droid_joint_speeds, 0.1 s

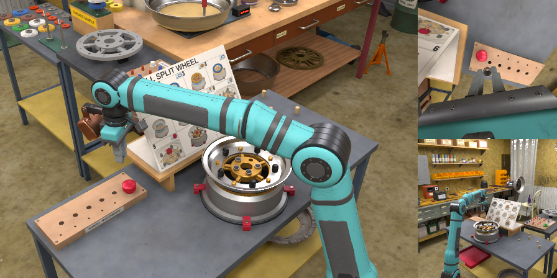R joints -40 14 76 0 90 -7, 631 476 157, 0 0 -100, -73 68 0, 18. Base. Camera -378 736 986, 70 -38 -60, -46 -89 2

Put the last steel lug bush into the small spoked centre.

[0.12, -0.42, 0.51, 0.00, -0.10, 0.08, 0.89, 0.000, 0.000, 0.00]
